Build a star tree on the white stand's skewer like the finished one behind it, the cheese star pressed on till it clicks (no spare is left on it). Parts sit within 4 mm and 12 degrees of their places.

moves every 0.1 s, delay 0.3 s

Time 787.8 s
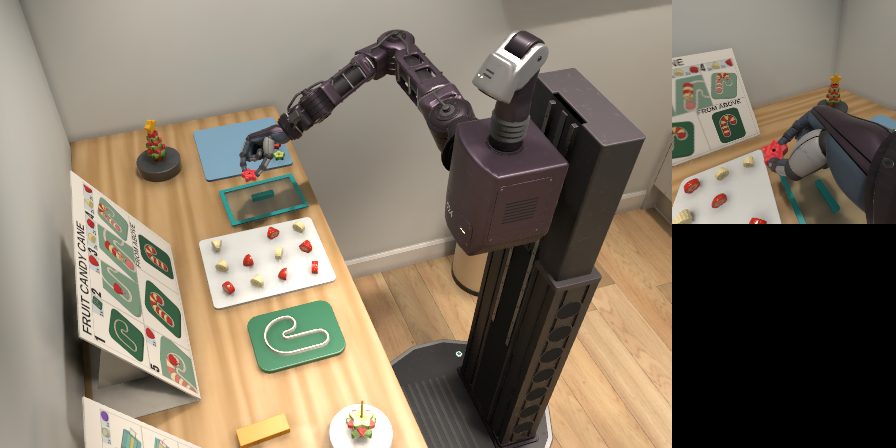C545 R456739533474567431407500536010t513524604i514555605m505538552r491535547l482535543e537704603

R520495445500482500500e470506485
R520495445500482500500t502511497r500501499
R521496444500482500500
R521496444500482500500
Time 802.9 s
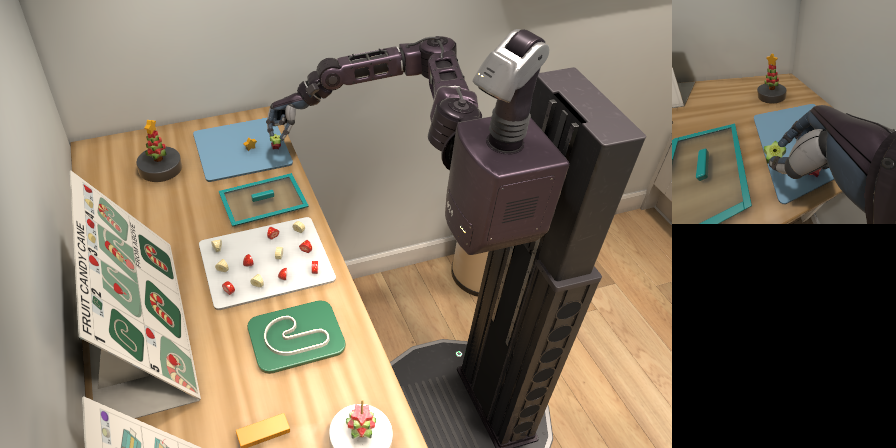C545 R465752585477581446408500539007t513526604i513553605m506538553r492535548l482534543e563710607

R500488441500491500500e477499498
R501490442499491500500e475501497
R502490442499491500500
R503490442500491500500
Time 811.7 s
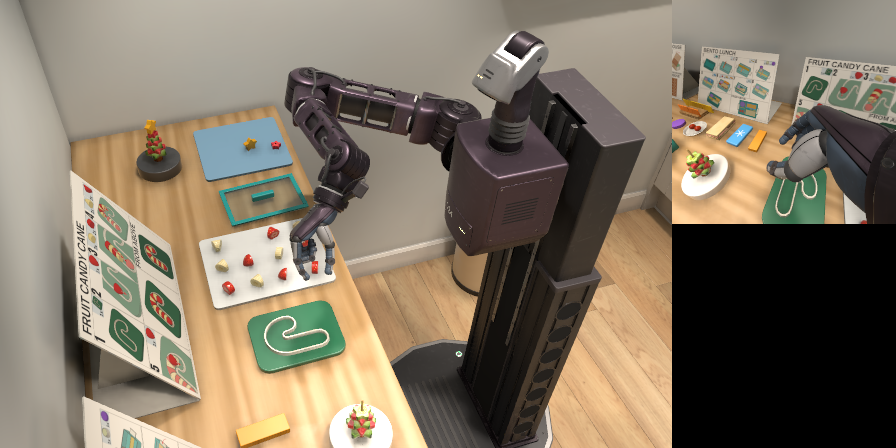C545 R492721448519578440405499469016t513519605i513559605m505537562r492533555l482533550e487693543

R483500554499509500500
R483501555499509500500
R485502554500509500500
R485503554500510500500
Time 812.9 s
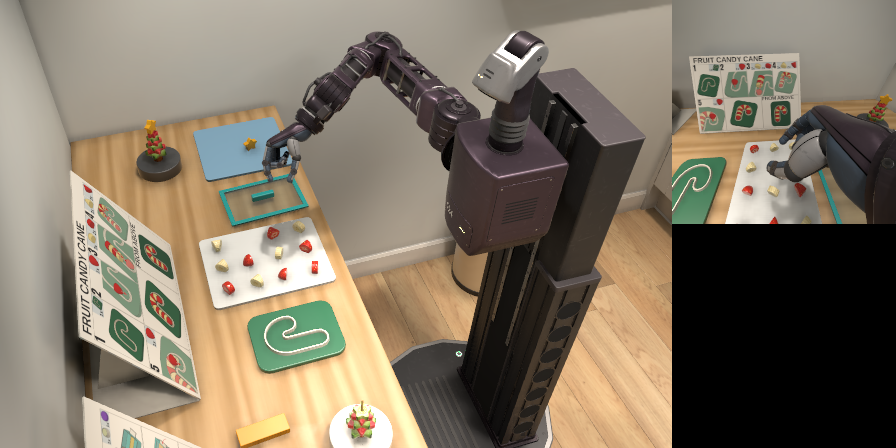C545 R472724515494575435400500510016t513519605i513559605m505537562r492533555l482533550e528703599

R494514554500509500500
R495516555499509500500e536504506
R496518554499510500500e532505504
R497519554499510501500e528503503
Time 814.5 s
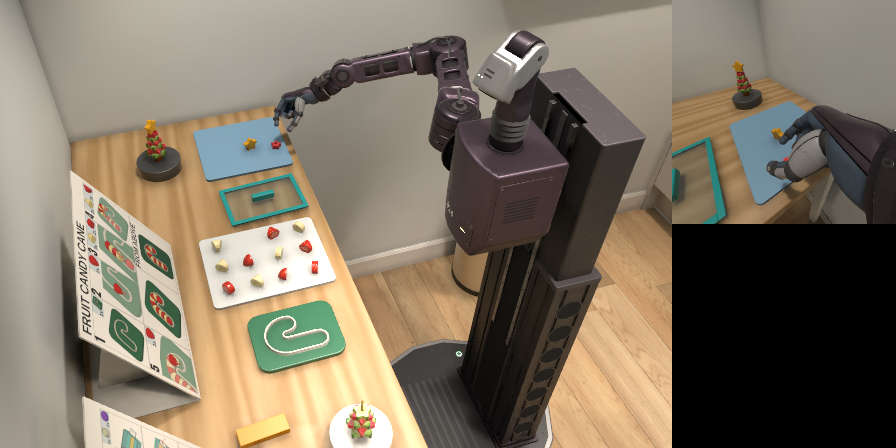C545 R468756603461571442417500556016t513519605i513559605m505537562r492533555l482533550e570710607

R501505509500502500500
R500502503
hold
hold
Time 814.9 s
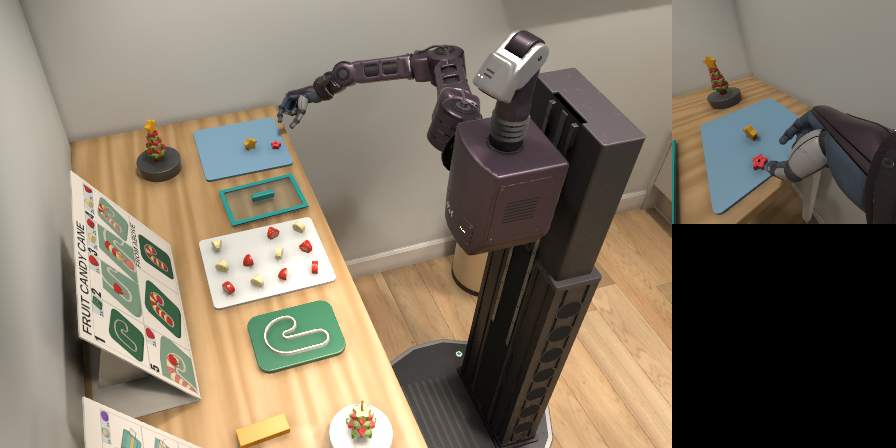C545 R469761614457570444421500561016t513519605i513559605m505537562r492533555l482533550e569716606

hold
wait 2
R499499497
hold
hold
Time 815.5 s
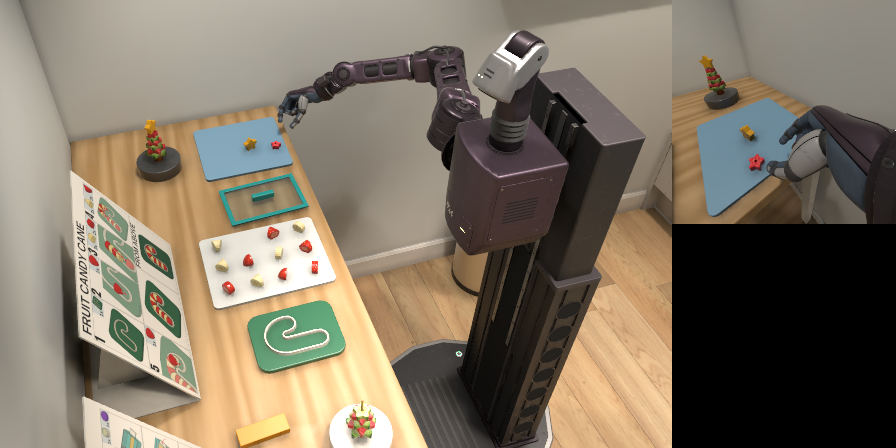C545 R469762614456571444421500562016t513519605i513559605m505537562r492533555l482533550e569716606

hold
R497502496
R494506492
R490511486500499500500
R487514483
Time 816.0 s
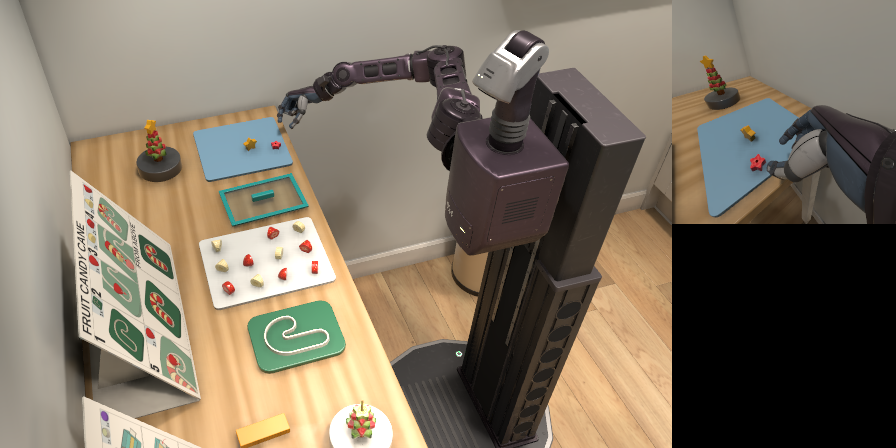C545 R468762614456571444421500562016t513519605i513559605m505537562r492533555l482533550e569716606

R488516484
R491517488t500501500i500499500
R495515492t500506499i500495499m500500499
R498511496t500503500i500497500m500500501
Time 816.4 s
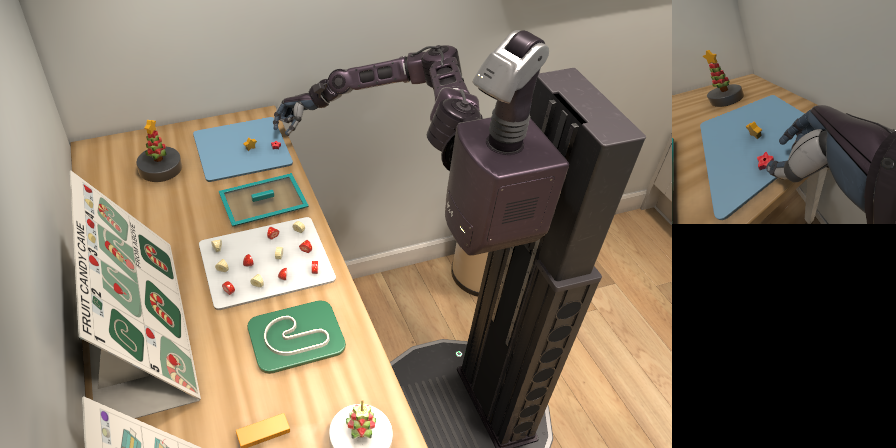C545 R465766610457570444421500561016t513519605i513559605m505537562r492533555l482533550e565716606

Rt500504499i500496499m500500499
Rt500499500i500501500m500500501
Rt500504499i500497499m500500499
R500500498t500502501i500498501m500500501
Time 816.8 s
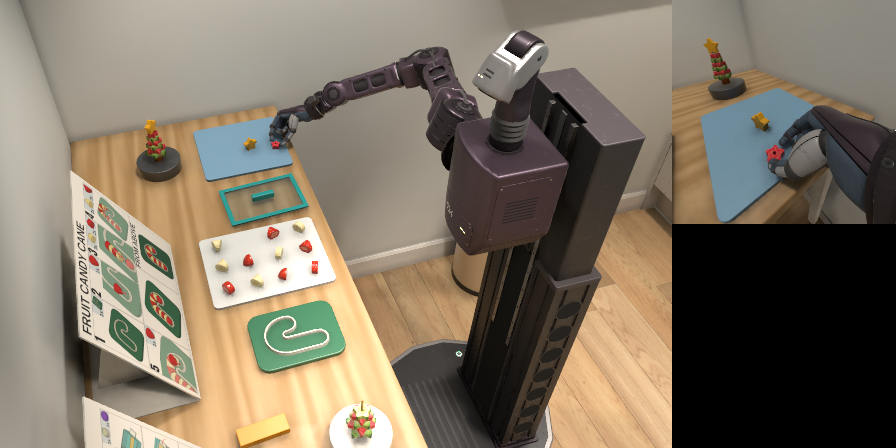C545 R462772606457570444421500561011t513523604i513556605m505536562r492533555l482533550e561717606

Rt500503501
Rt500503500i500497500
Rt500505500i500494500
Rt500503499i500497499
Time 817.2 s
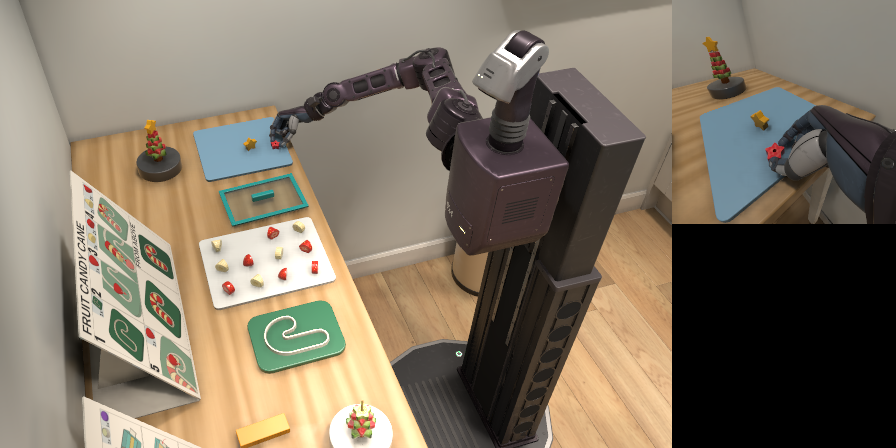C545 R462773606457570444421500561007t513525604i513554605m505536562r492533555l482533550e561718606

Rt500507498i501493498m500500498r500500499l500500499
Rt501512496i502489496m500500497r500500497l500500498
R500499499t501513496i502488496l501500498
Ri502487496m500500497r500500497l501500498
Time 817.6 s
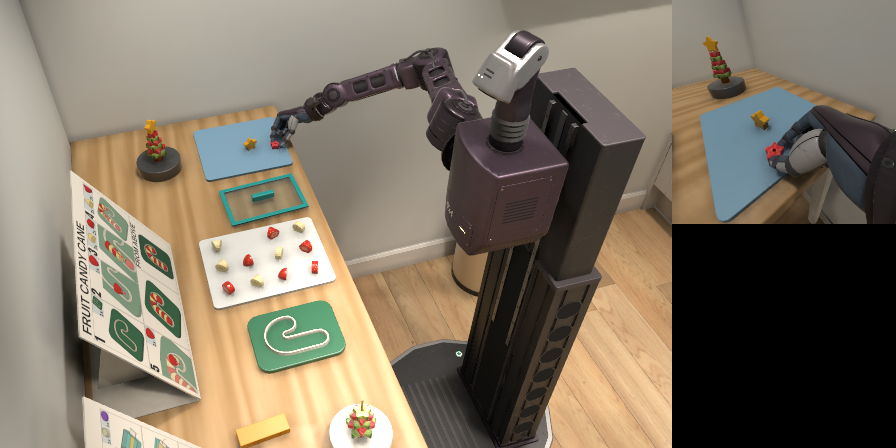C545 R462773606457570444421500561006t513526605i513553606m505536563r492533555l482533550e561718606

Rl501500498
Rm500500497r500500498l500500498
Ri501488496r500500498l500500498
hold
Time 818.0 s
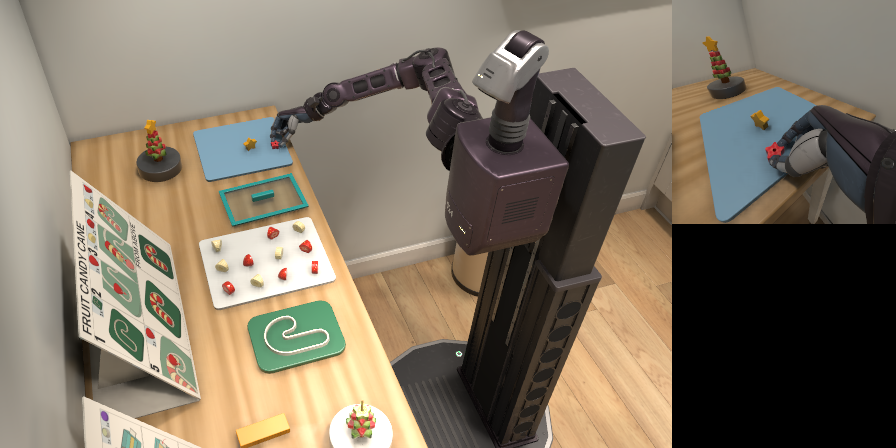C545 R462773606457570444421500561004t513527604i514552605m505537559r492533552l483533547e561718606

Rt501513496m500500497r500500498l500501498
R500494498
R500488498
R500477498m500501498r499501499l500501499
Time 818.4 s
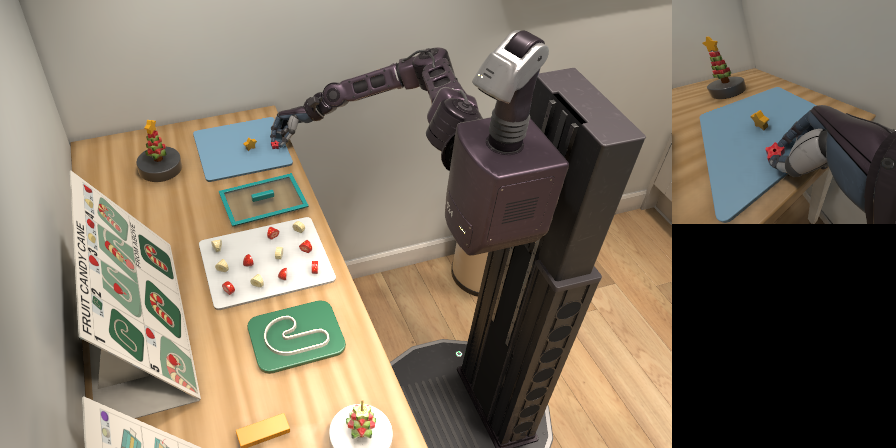C545 R462773606457570444421500561004t513527605i513552605m505537557r492533550l482533545e561718606

R500467499
R500460499e509488501
R500457498e508489501
R500456498r500501499
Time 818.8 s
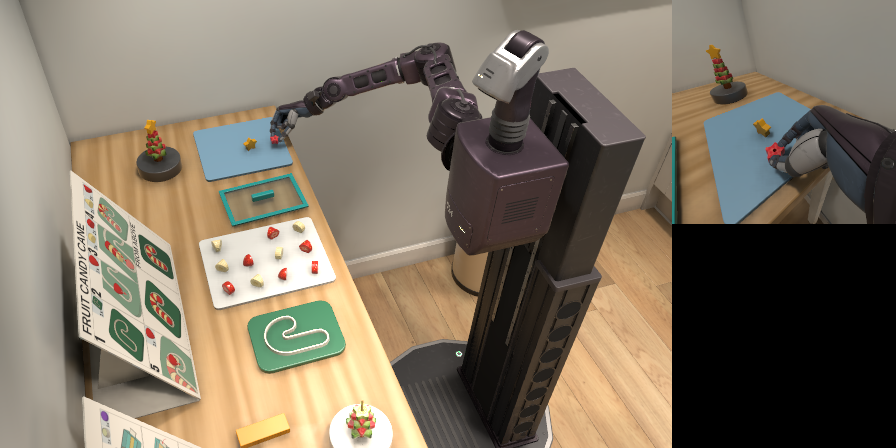C545 R462766606457570444421500561005t513527605i513552605m505537553r492534548l482534543e562715606

R500456495500499500500
R500456490500497500500
R500457482500496500500
R499462470500493500500
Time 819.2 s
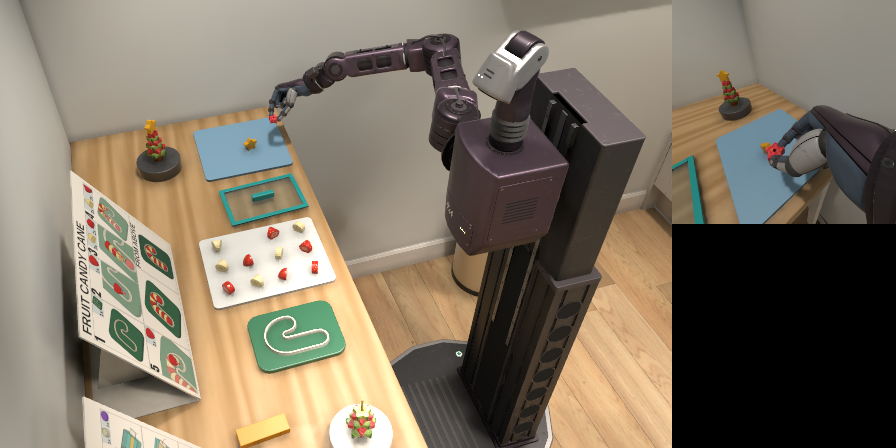C545 R462749606457571444421500561005t513527605i513552605m506538553r491535547l482535543e565709607

R498468459500490500500
R498476449500488500500e492499501
R499484444500487500500e490501500
R499487441500486500500e486501500
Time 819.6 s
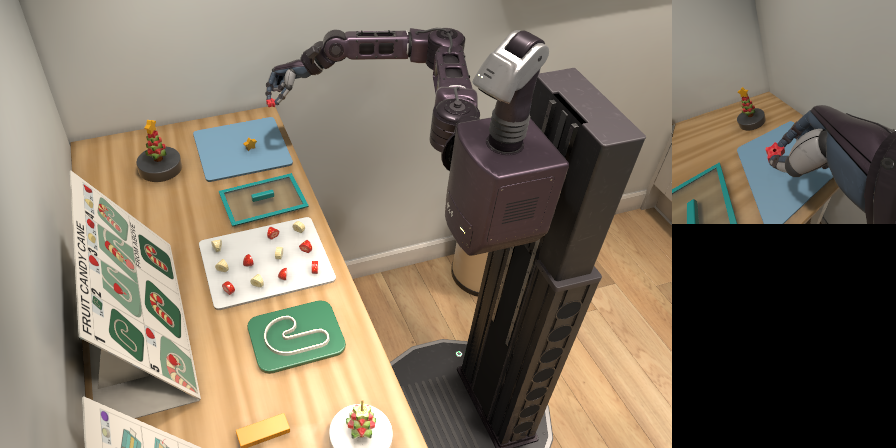C545 R463733598461571441416500555005t513527605i513552605m506538553r491535547l482535543e567705607

R498489441500486500500
R499489442499486500500
R500490441499486500500
R501490441500486500500
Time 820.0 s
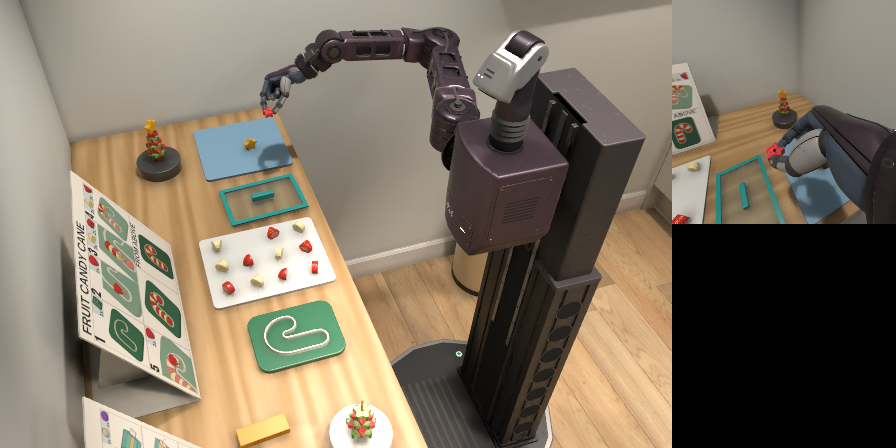C545 R462726576473571435408500539005t513527605i513552605m506538553r491535547l482535543e563705607

R502491440500486500500
R503492440500485500500
R504493440500485500500
R505494440500486500500
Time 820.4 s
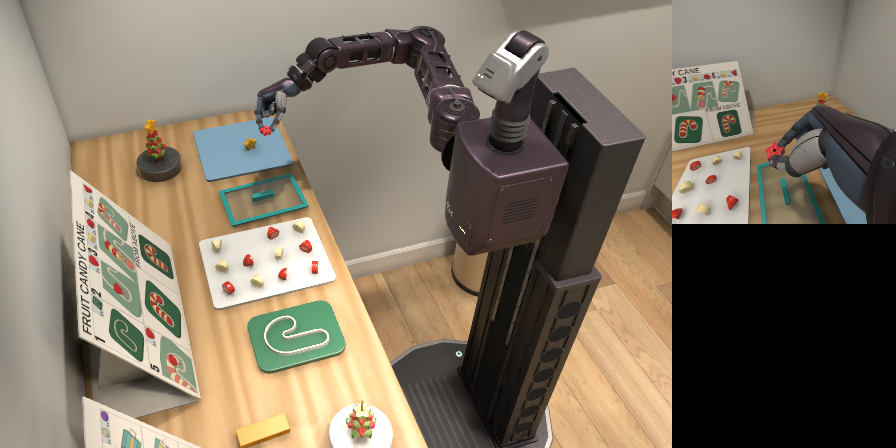C545 R463722552485571431402500521005t513527605i513552605m506538553r491535547l482535543e554704607

R506494441499486500500
R508496441499486500500
R509497442500486500500
R510498441500486500500e461498479
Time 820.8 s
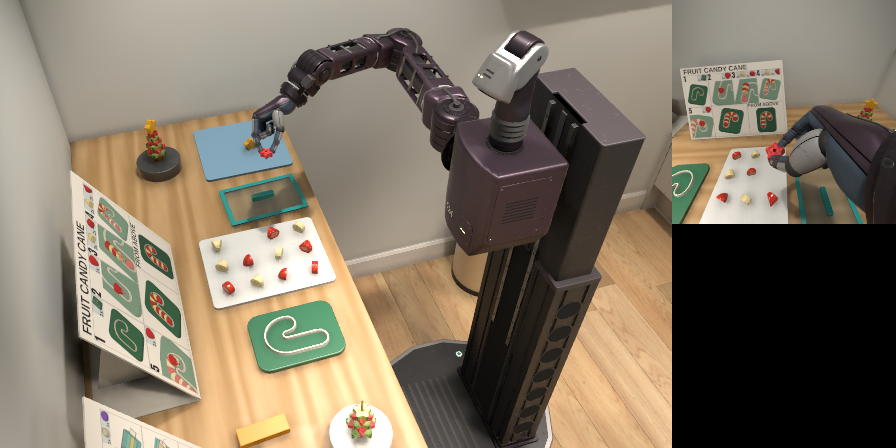C545 R465720528499571430400500501005t513527605i513552605m506538553r491535547l482535543e540703604

R510498441500486500500e461496476
R512499441500485500500
R514501442500485500500
R515502443499486500500
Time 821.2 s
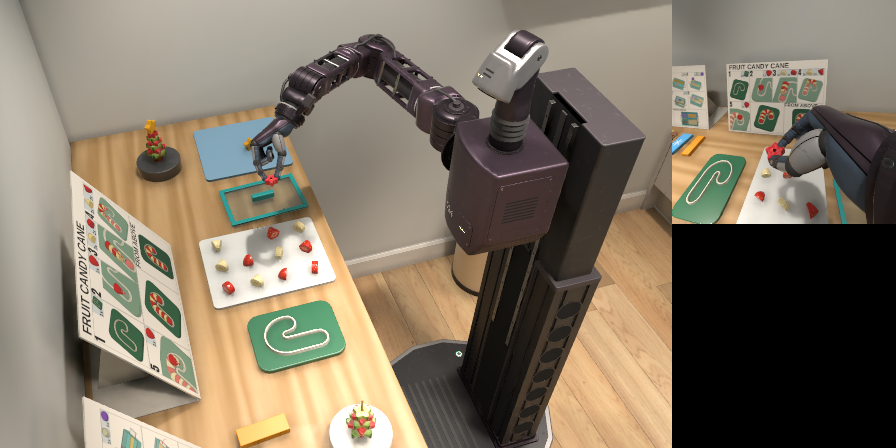C545 R469719505514571431402500481005t513527605i513552605m506538553r491535547l482535543e524703597

R516503443499486500500
R517504443500486500500
R518505443500486501500e470498459
R520507443500486501500
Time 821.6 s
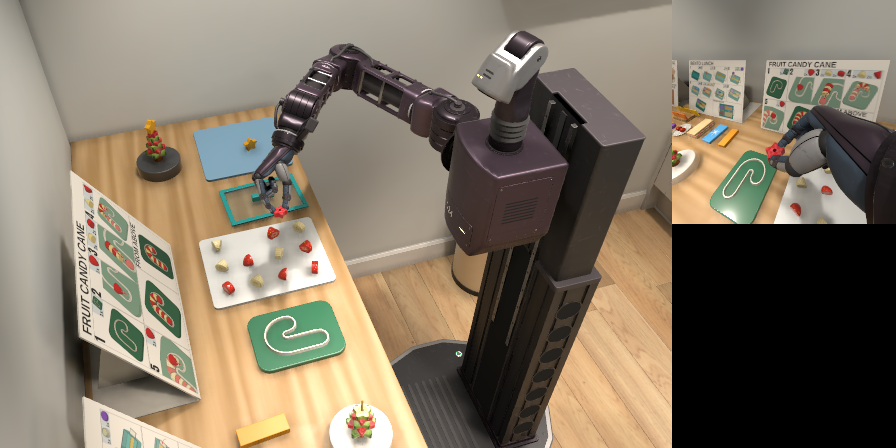C545 R475719482528571435408501462005t513527605i513552605m506538553r491535547l482535543e508703584

R521507444500486500500
R522509445500487500500
R523510446499487500500
R524510446499487500500
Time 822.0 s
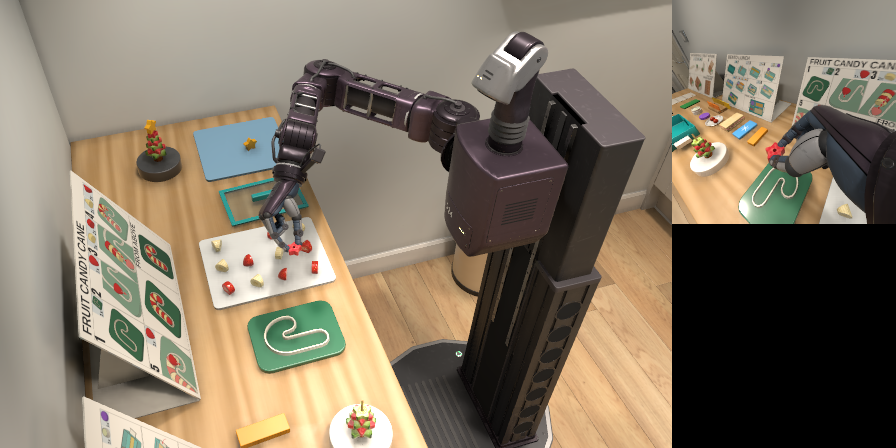C545 R482722459540571442417500444005t513527605i513552605m506538553r491535547l482535543e495702567

R524509446500486500500e489504446
R523509446500486500500e493502445
R524509445500486500500
R524510445499487500500
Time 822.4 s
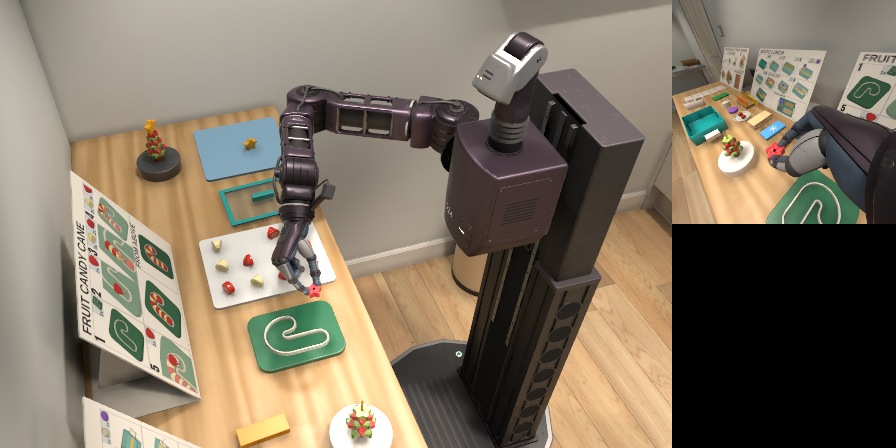C545 R491726438550571450429500429005t513527605i513552605m506538553r491535547l482535543e487705546

R523509446499487501500
R523510447500487501500
R522510449500488500500
R518513459500490500500e517510455
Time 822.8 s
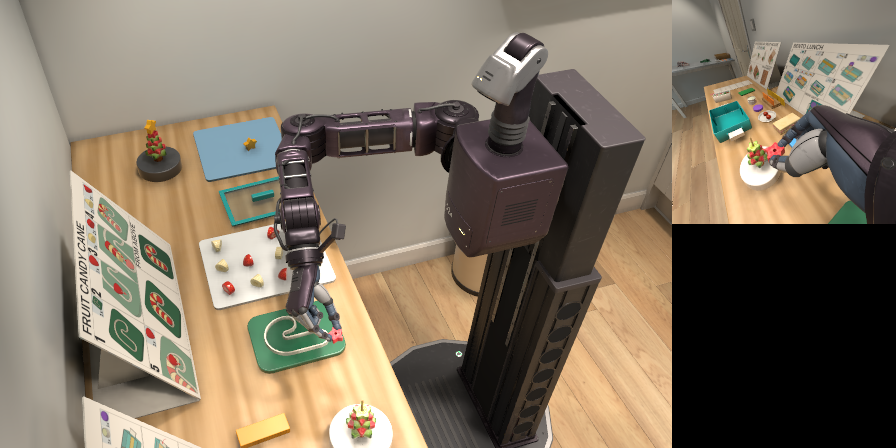C545 R501730416559570461445501417005t513527605i513552605m506538553r491535547l482535543e485707523

R514516471499493500500e513502468
R508516484499496501500
R503514493
R501507499500500500500
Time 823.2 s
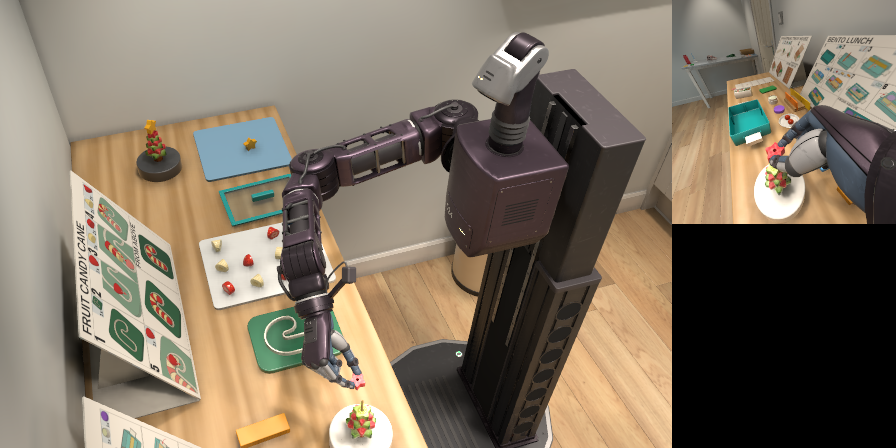C545 R509734398565571472459501409005t513527605i513552605m506538553r491535547l482535543e491712500

hold
hold
hold
hold
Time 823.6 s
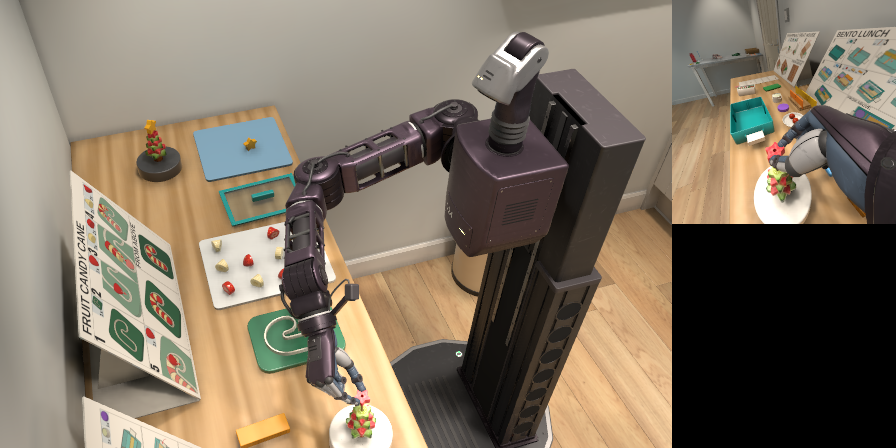C545 R510739395565571473462500408005t513527605i513552605m506538553r491535547l482535543e493714495

hold
hold
R502500501
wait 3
R501500500
R501501500
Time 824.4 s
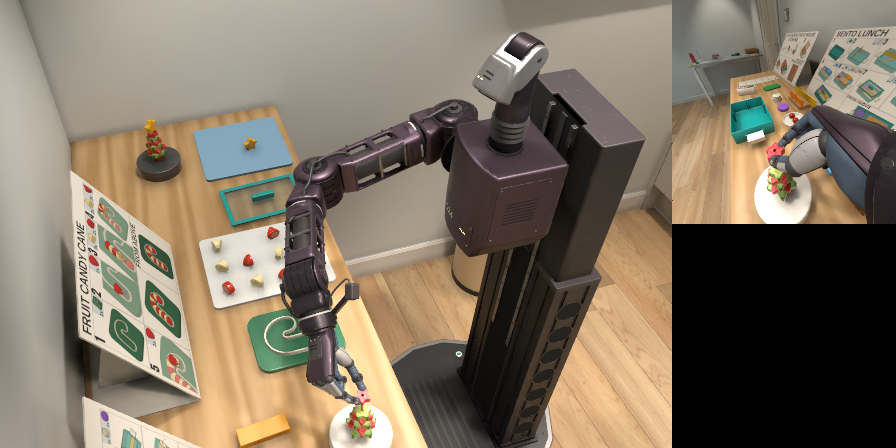C545 R510739395565571473461500408005t513527605i513552605m506538553r491535547l482535543e493714496

R501504500
R501506500
R501507500
R501508500
R501512500
R502515500
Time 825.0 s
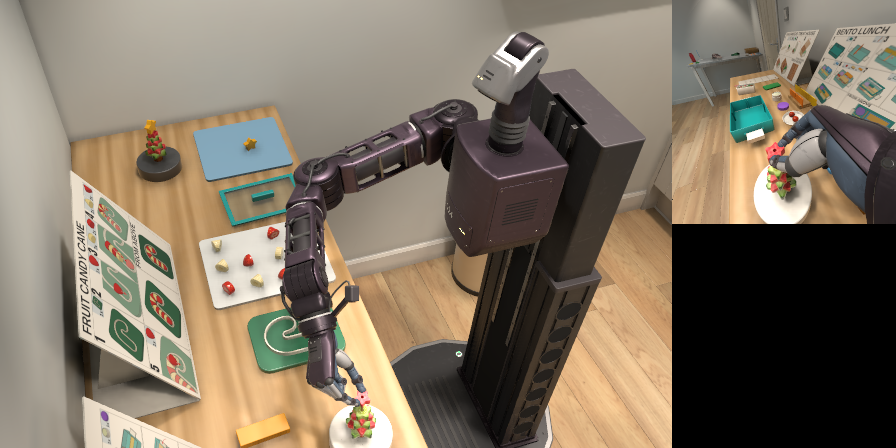C545 R510741395565571473461500408005t513527605i513552605m506538553r491535547l482535543e493715496

R502514500
R501510500
R501506500
hold
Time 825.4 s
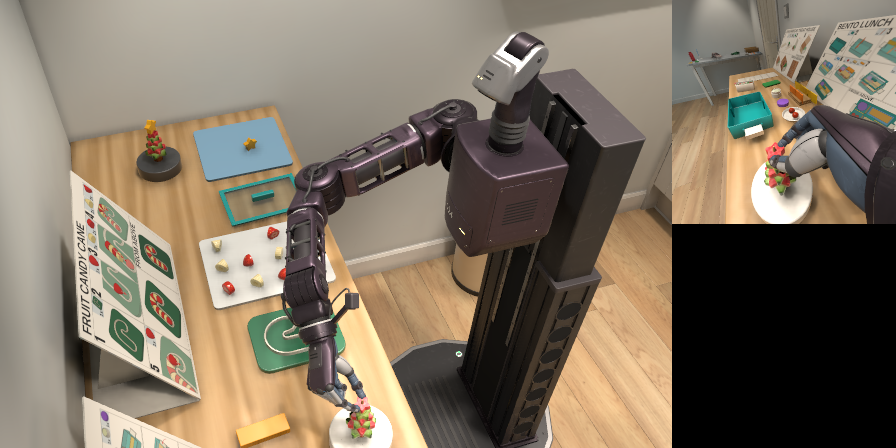C545 R510746395565571473461500408005t513527605i513552605m506538553r491535547l482535543e494718496

hold
Rt500509497i502491497r500501500
Rt500503499i501497499
Rt500499500i500501500r500499500
Rt500497500i499503500r500499500
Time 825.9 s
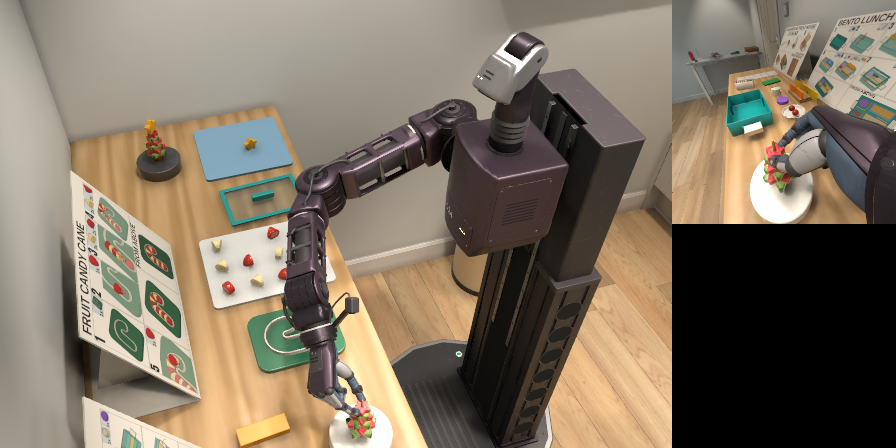C545 R510748395565571473461500408005t513527605i513552605m506538553r491535547l482535543e494720496

Rt500496500i499504500
hold
Rm500500502r500500502l500499502
Rm500499506r500499505l500498504
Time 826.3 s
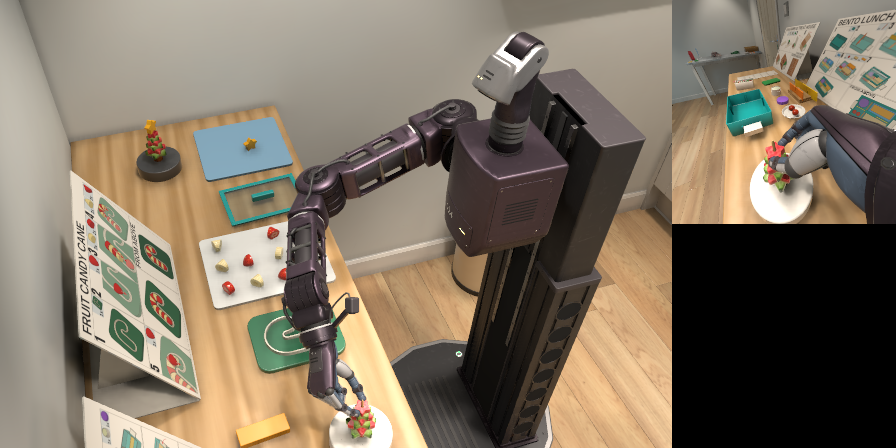C545 R510748395565571473461500408009t513525605i513554605m506538553r492534547l482535543e494720496

R501498500t500497500i500502500m500498506r500499504l500499503
R501495500m500500504
R501490500m500501503r500500502l500500501
R501482500m500500502l500500501
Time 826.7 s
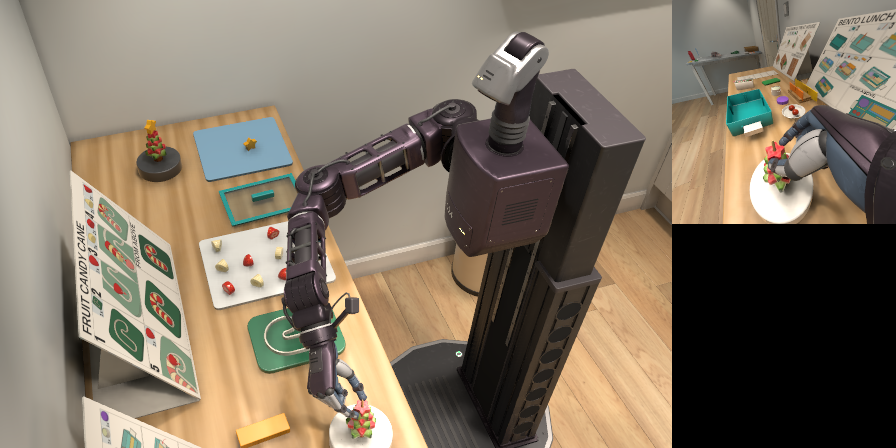C545 R510748395565571473461500408012t513522604i512557606m506537557r492534551l482533546e494720496

R501475500m500500502r500500502l500500501e497481500
R501470500m500500502r500500502l501500501e497476499
R501471500r500500502l501500503e498475500
R502478500l500500501e498480500
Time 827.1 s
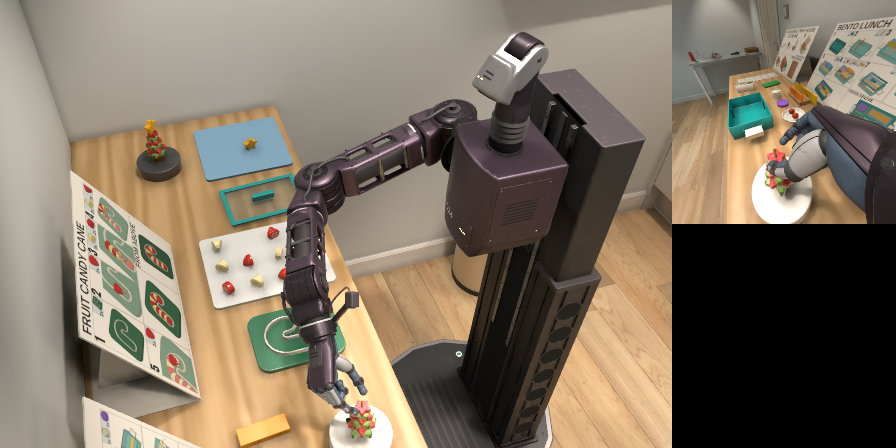C545 R510743395565571473461500408015t513520604i512559606m506537561r492533553l481533547e494718496

R501486500l500500501
R501493500l500500501
hold
hold
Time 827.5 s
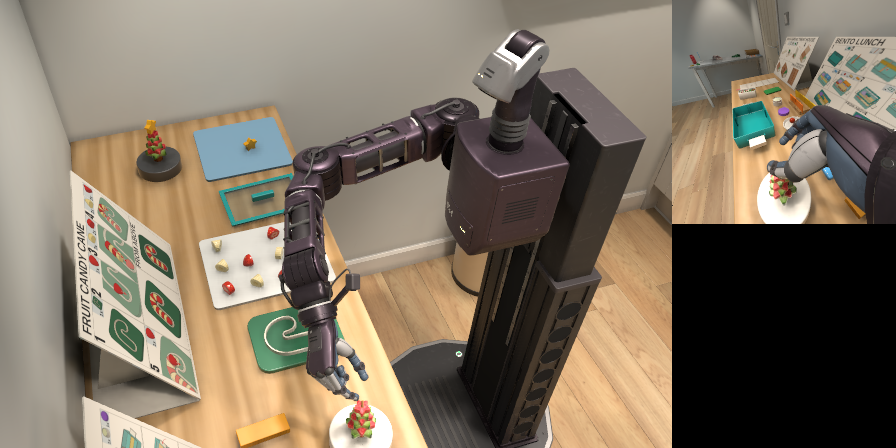C545 R510733395565571473461500408015t513520604i512559606m506537562r492533555l482533549e493708496

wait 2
Rt500497501i500505501m499500504
Rt500488502i501514502m499503518
Rt500478500i504522500m498521535
Rt500475498i507523498m499541537
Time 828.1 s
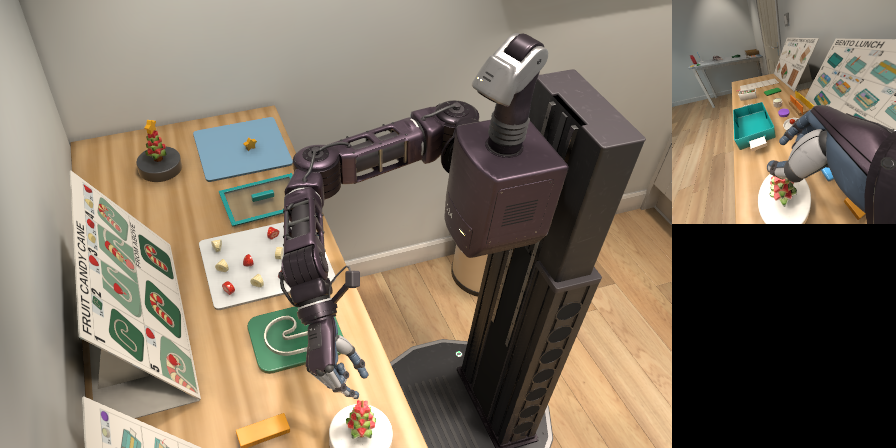C545 R510732395565571473461500408016t513520605i512559606m506537562r492533555l482533550e493707496

Rt500481497i505516497m500547522
Ri504508498m502529506
Rm502516500
hold
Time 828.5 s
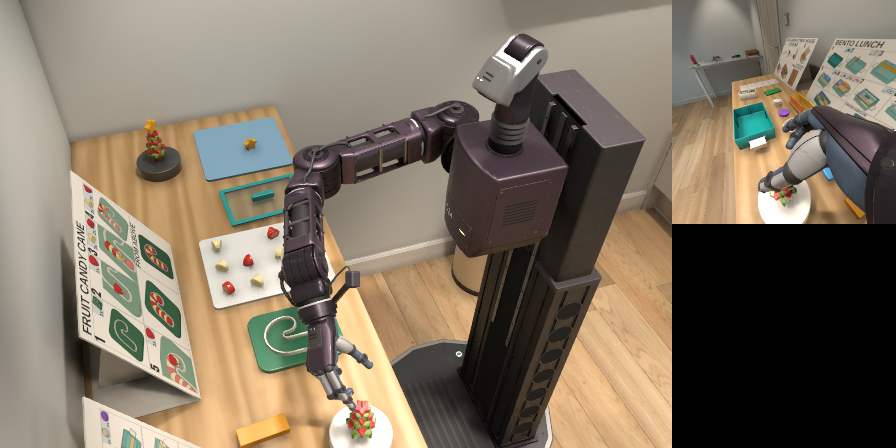C545 R510732395565571473461500408067t512496605i518585606m503565603r492533555l482533550e493707496

R501500501t500505501i500495501m500493500
R499500505500501500500t500512501i500488501m500488500
R497500510500503500500t500515501i500487501m500489500
R492500520500506500500t500512500i500489500m500488500
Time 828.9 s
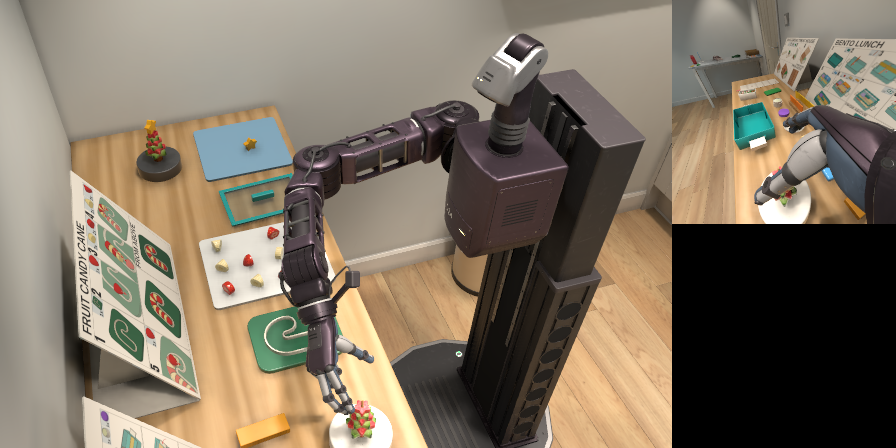C545 R510732395565571473461500408081t512490603i520589604m505589605r492533555l482533550e493707496

R488501530500509501500t500511500i500489500m500488500
R483501542500512501500t500512500i500490500m500488500
R480502550500514500500t500512500i500489500m500489500
R478502555500515500500t500509500i500495500m500494500e492479559
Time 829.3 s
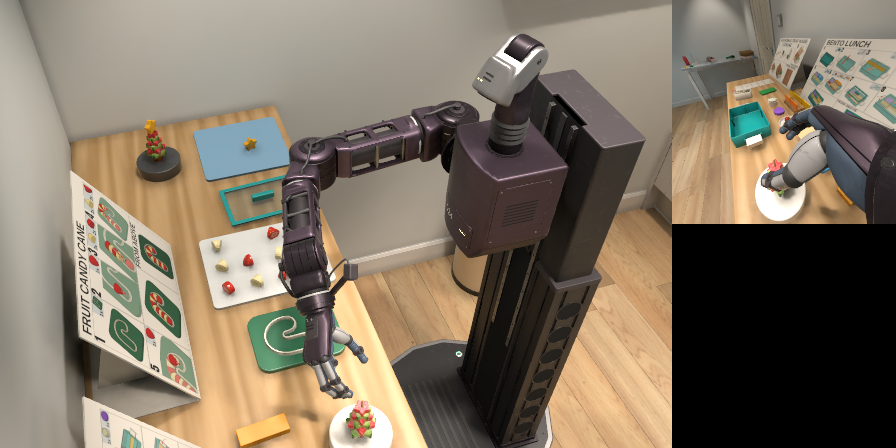C545 R508732401564571469456500410054t512506605i520573606m505572606r492533555l482533550e490706501

R478502555501516500500t500503500i500494500m500496500e497481559
R478501555501516500500t500499500i500498500
R478502555501516500500t501504499i500495499m500496499l500500499
R477503555501516500500t500500499i500498500m500499500l501500500
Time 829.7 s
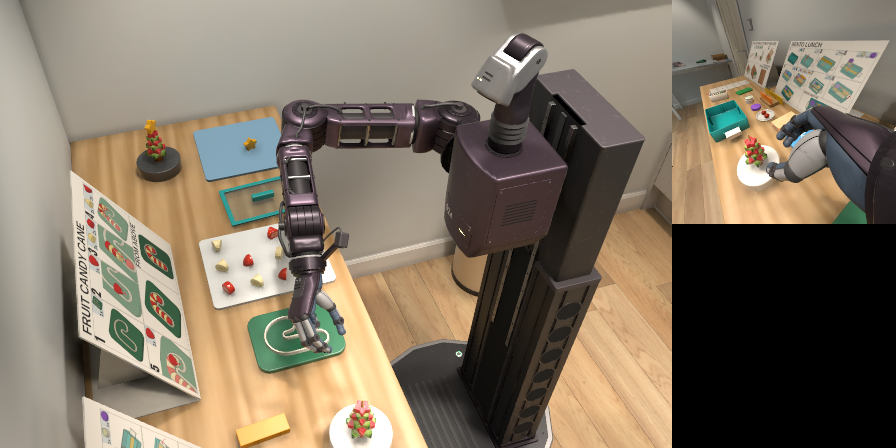C545 R499733421555571457439499421030t512518605i520562606m505560606r492533555l482533550e486699522

R477503555501517500500t500505499i500497499m500498499
R478503555501517500500t500500501i500501500m500501500
R478502554501516500500t500500501i500501500e520504552
R478503555501516500500e524501550
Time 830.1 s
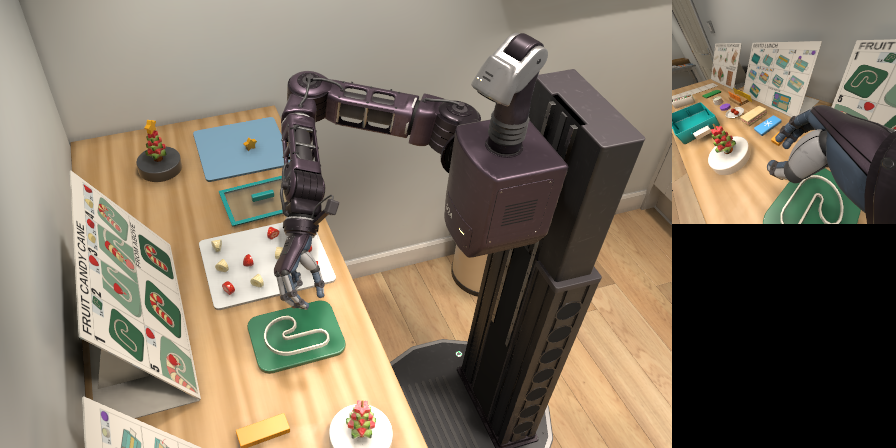C545 R489734443544571445422500437025t513520604i520558605m505557605r492533555l482533550e487698546

R478503555501516500500
R479504555500516500500m500501500
R480504554500516500500
R481504555501516500500
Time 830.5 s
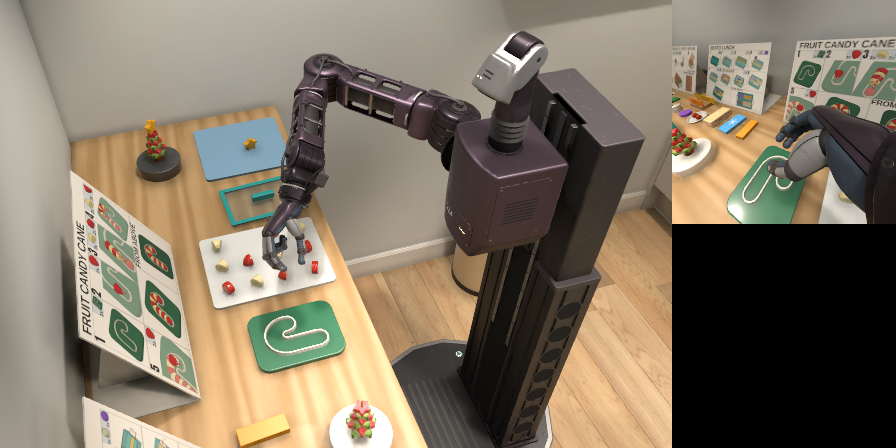C545 R479735465530572437410500457025t513520605i520558605m505558605r492533555l483533550e495700567

R482504555501517500500
R484505556501517500500
R485507556501516500500
R485507557501516500500
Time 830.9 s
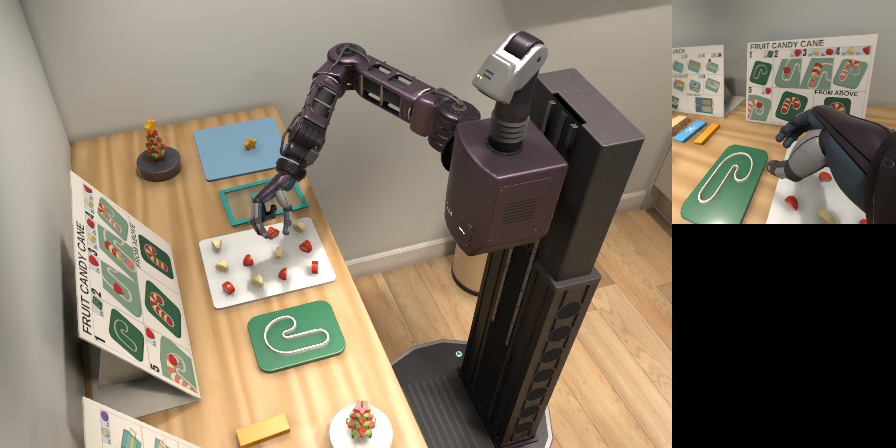C545 R470737488515572432402500478026t513520605i520558605m505559605r492533555l483533550e508703585

R486508557501517500500
R488508557501517500500
R489508556501517500500
R490509556501516501500
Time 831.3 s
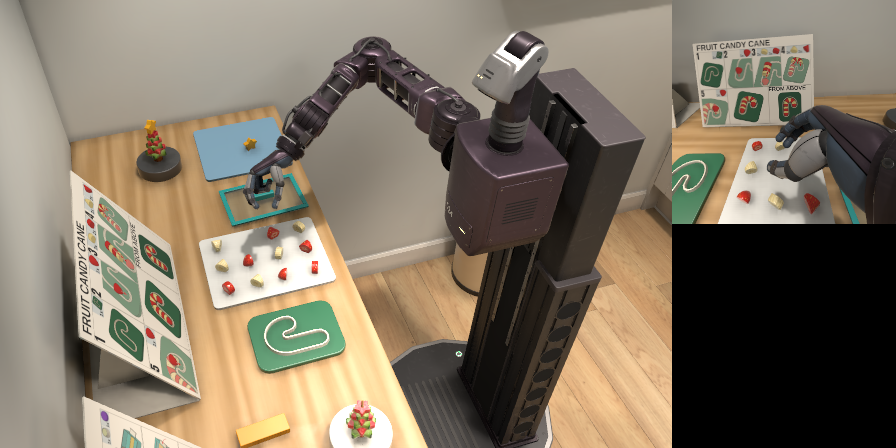C545 R463739511499572431400500501026t513520605i520558605m505559605r492533555l483533550e523705596

R490509557500516501500
R492510557500516500500
R493511557501517500500
R495512556501517500500
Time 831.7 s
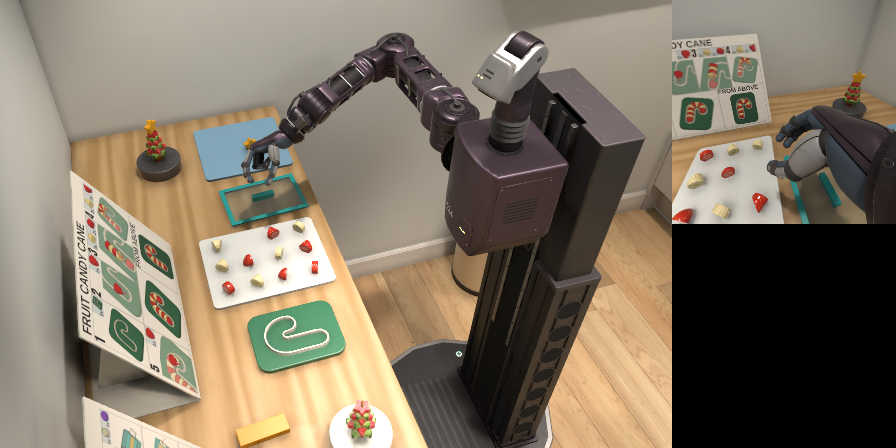C545 R458743535483572433403500524026t513520605i520558605m505559605r492533555l483533550e537706603

R495512557501517500500
R496512557500516499500
R497513557500516500500
R498513557501516500500
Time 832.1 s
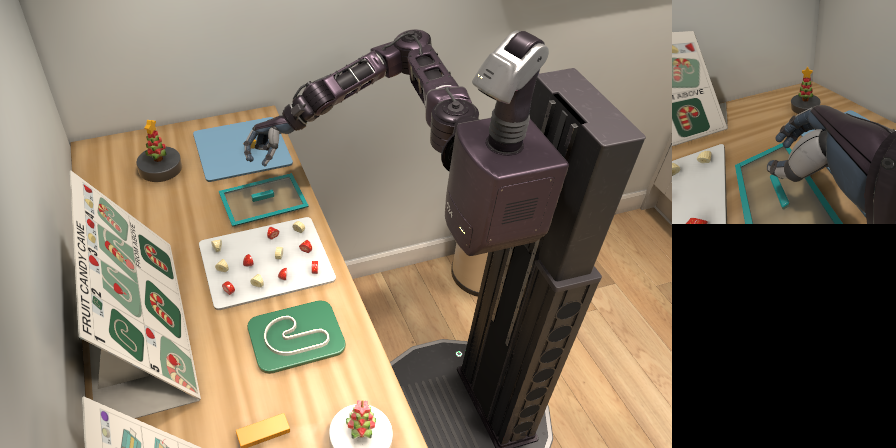C545 R455747559468572439411500546026t513520605i520558605m505559605r492533555l483533550e548706606

R499513556501516500500
R500514556501516499500
R501513552500515500500
R501512546500513500500
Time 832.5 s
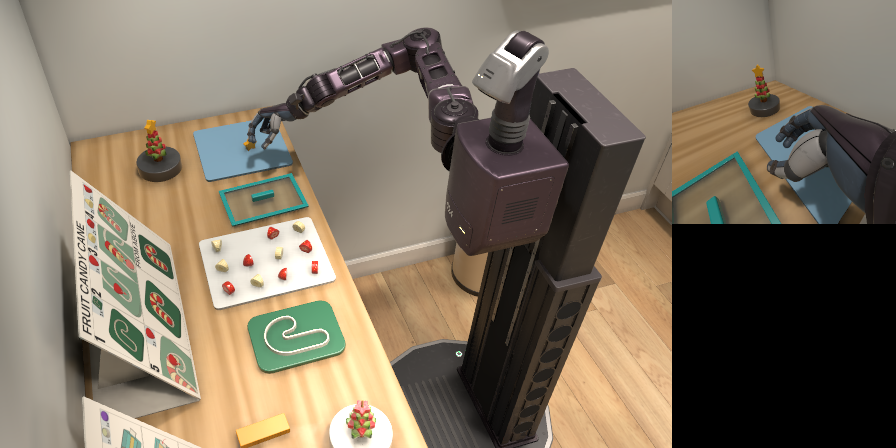C545 R454753583456573448424500564026t513520605i520558605m505559605r492533555l483533550e554705607

R500509538501511500500
R500507525501508500500
R500503514501505500500
R500501506
